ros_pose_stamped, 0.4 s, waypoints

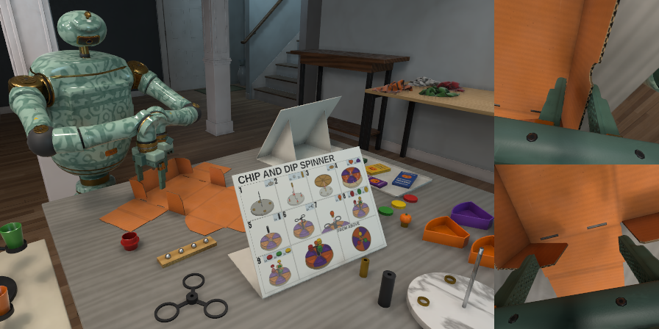R 512 -112 93, -3 0 -100, 100 -1 -3, 98. L 409 37 62, 0 0 -100, -100 0 0, 26. Base. Camera 1381 -860 617, -49 78 -39, 85 53 -1
right_pose: {position: {x: 0.5121, y: -0.1121, z: 0.0935}, orientation: {x: -0.710, y: -0.704, z: 0.008, w: 0.011}}
right_gripper: {position: 0.0981}
left_pose: {position: {x: 0.4088, y: 0.0373, z: 0.0617}, orientation: {x: -0.706, y: 0.708, z: 0.002, w: 0.000}}
left_gripper: {position: 0.0262}
base: {forward: 0.0000, left: 0.0000, turn_left: 0.000}

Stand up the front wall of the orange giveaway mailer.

right_pose: {position: {x: 0.5091, y: -0.1123, z: 0.0811}, orientation: {x: -0.711, y: -0.703, z: 0.002, w: 0.003}}
right_gripper: {position: 0.1001}
left_pose: {position: {x: 0.4121, y: 0.0371, z: 0.0421}, orientation: {x: -0.706, y: 0.708, z: -0.003, w: 0.000}}
left_gripper: {position: 0.0003}
base: {forward: 0.0000, left: -0.0002, turn_left: 0.000}
